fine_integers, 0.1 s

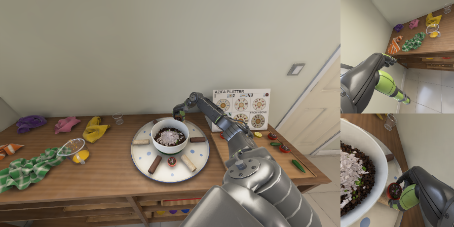R 533 -504 88, 0 0 -100, 95 32 0, 29, tips 15 14 124, 15 72 126, 7 44 69, -10 41 61, -22 40 56. L 292 439 468, 0 0 -100, -100 0 0, 96, tips 15 12 123, 21 -106 124, 4 -106 125, -13 -107 122, -28 -104 102. Base. Head -40 37. Camera 88 -56 614, 61 -51 -61, -64 -77 0
53342,-50384,8825,18284,25547,-42,2910,1488,1418,12437,1511,7240,12567,661,4416,6857,-1026,4088,6133,-2152,4031,5561,29209,43877,46828,22212,-22208,-11,9600,1503,1198,12309,2111,-10565,12424,398,-10619,12530,-1255,-10691,12154,-2814,-10436,10222,0,0,0,-6975,6489

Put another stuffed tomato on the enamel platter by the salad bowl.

56668,-46841,7507,17613,26023,-50,1380,1554,1918,12355,1610,6791,12444,663,4423,6856,-1044,4110,6121,-2112,4026,5546,29207,43896,46820,22213,-22211,15,9600,1501,1198,12309,2112,-10565,12424,397,-10619,12530,-1257,-10691,12154,-2815,-10436,10223,-5,0,-2,-6969,6489
